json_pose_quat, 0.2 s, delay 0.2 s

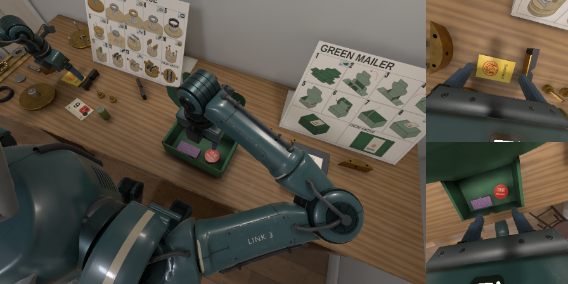R 331 -203 164, 5 0 -100, -10 -99 0, 61. L 443 438 41, 18 0 -98, -1 -100 0, 100. Base. Camera 116 -306 648, 41 14 -90, 39 -92 3
{"right": {"position": [0.331, -0.203, 0.164], "rotation": [0.001, 0.998, -0.051, 0.023], "gripper": 0.061}, "left": {"position": [0.443, 0.438, 0.041], "rotation": [0.002, -0.996, 0.004, -0.091], "gripper": 0.100}, "base": [0.000, 0.000, 0.000]}

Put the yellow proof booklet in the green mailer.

{"right": {"position": [0.332, -0.203, 0.163]}, "left": {"position": [0.441, 0.439, 0.010], "rotation": [0.003, -0.996, 0.001, -0.087]}}
